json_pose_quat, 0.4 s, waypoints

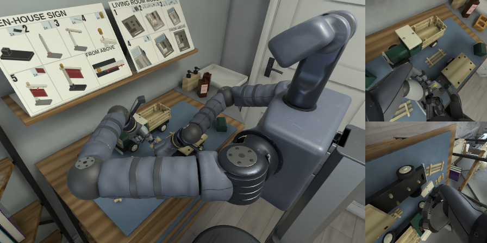R 461 87 127, 74 -37 -56, 7 87 -48, 15, tips 17 26 107, 18 67 108, 6 45 62, -10 43 55, -22 42 51. L 491 106 165, -62 -37 -69, -78 34 52, 3, tips 15 -37 124, 24 -55 126, 6 -55 125, -9 -40 59, -21 -40 53. Base. Camera -21 541 820, 49 -60 -63, -75 -66 5
{"right": {"position": [0.461, 0.087, 0.127], "rotation": [0.403, -0.070, 0.880, -0.241], "gripper": 0.015, "thumb": [0.017, 0.026, 0.107], "index": [0.018, 0.067, 0.108], "middle": [0.006, 0.045, 0.062], "ring": [-0.010, 0.043, 0.055], "little": [-0.022, 0.042, 0.051]}, "left": {"position": [0.491, 0.106, 0.165], "rotation": [0.388, 0.573, -0.720, -0.055], "gripper": 0.003, "thumb": [0.015, -0.037, 0.124], "index": [0.024, -0.055, 0.126], "middle": [0.006, -0.055, 0.125], "ring": [-0.009, -0.040, 0.059], "little": [-0.021, -0.040, 0.053]}, "base": [0.000, 0.000, 0.000]}

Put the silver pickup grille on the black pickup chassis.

{"right": {"gripper": 0.021, "thumb": [0.017, 0.021, 0.107], "index": [0.018, 0.071, 0.108], "ring": [-0.010, 0.043, 0.056], "little": [-0.021, 0.042, 0.051]}, "left": {"gripper": 0.000, "thumb": [0.017, -0.057, 0.117], "index": [0.021, -0.044, 0.121], "middle": [0.005, -0.046, 0.120], "ring": [-0.010, -0.040, 0.057], "little": [-0.021, -0.041, 0.051]}}
